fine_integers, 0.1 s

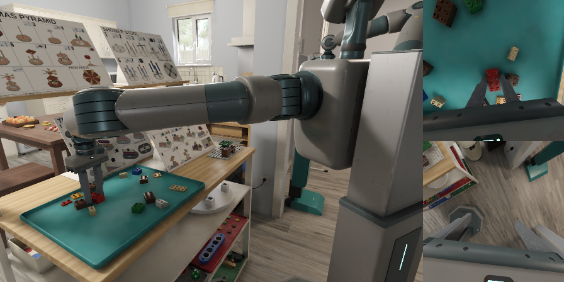R 460 -387 305, 0 0 -100, 0 -100 0, 128. L 430 735 23, 0 0 -100, -62 78 0, 39. Base. Camera -431 671 458, 87 -40 -30, -42 -91 -1
46017,-38744,30541,-31415,-7,35,12800,42991,73465,2273,-10337,29631,-41,3852,0,0,0

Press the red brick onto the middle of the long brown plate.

46012,-38741,30546,-31406,-8,17,12800,42950,73466,2260,-10338,29623,-44,3851,0,1,-4
